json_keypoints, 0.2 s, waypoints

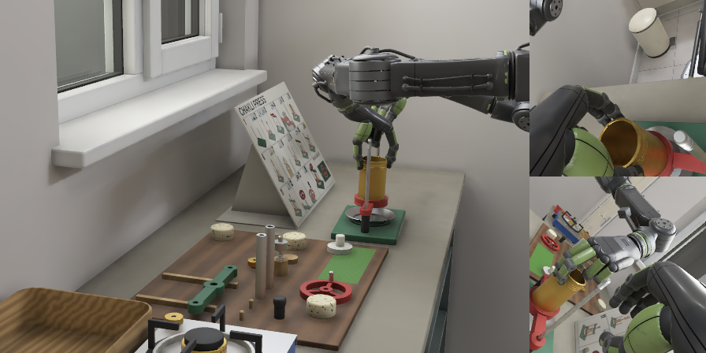R 549 -80 206, 11 58 -80, -15 81 57, 30, tips 15 25 124, 21 69 126, 4 69 125, -12 70 122, -28 72 109. L 487 50 152, -1 0 -100, 55 84 -1, 51, tips 19 -12 124, 23 -79 125, 5 -78 125, -10 -43 56, -22 -42 51. Base. Camera -393 1657 588, 57 -78 -25, -80 -59 2
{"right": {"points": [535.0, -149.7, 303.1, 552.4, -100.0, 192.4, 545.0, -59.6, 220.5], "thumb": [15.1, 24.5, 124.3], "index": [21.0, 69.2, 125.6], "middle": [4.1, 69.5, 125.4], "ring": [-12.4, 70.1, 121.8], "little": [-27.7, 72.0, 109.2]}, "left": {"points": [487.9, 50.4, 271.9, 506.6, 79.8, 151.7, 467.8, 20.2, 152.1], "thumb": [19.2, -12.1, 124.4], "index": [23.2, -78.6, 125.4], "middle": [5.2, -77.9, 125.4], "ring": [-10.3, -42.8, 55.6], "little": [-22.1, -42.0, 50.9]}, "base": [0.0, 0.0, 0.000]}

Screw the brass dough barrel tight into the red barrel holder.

{"right": {"points": [535.0, -149.0, 303.2, 552.4, -99.4, 192.5, 545.0, -59.2, 220.4], "thumb": [15.1, 24.1, 124.4], "middle": [4.1, 69.7, 125.4], "ring": [-12.5, 70.0, 121.8], "little": [-27.7, 71.9, 109.2]}, "left": {"points": [486.9, 50.5, 272.4, 506.4, 80.9, 152.2, 465.8, 19.4, 152.6], "thumb": [18.6, -9.7, 124.4], "index": [23.3, -81.8, 125.5], "middle": [5.1, -80.3, 125.5], "ring": [-10.7, -42.3, 56.1], "little": [-21.6, -41.6, 51.2]}, "base": [-0.2, -0.2, 0.000]}
